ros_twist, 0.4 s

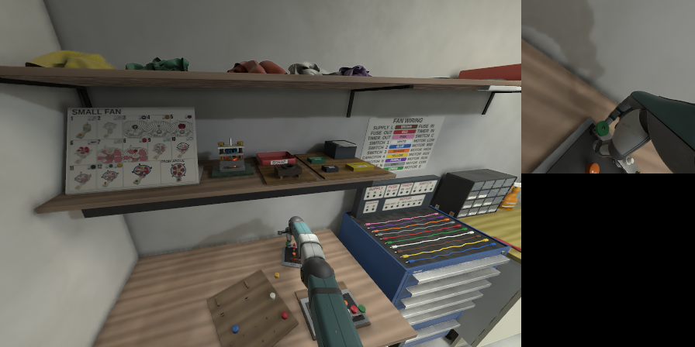R 837 -35 71, -12 0 -99, 99 -6 -12, 20, tips 15 23 124, 14 72 126, 6 44 74. Base. Camera 33 169 872, 92 -4 -39, -4 -100 0

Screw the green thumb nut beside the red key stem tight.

twist: {linear: {x: 0.003, y: 0.003, z: -0.003}, angular: {x: -0.25, y: -0.09, z: 0.42}}
gripper: {position: 0.018}
thumb: {thumb_x: 0.000, thumb_y: 0.000, thumb_z: 0.000}
index: {index_x: 0.000, index_y: -0.003, index_z: -0.001}
middle: {middle_x: 0.000, middle_y: 0.000, middle_z: 0.000}
cmd_vel: {linear: {x: 0.000, y: 0.000}, angular: {z: 0.000}}
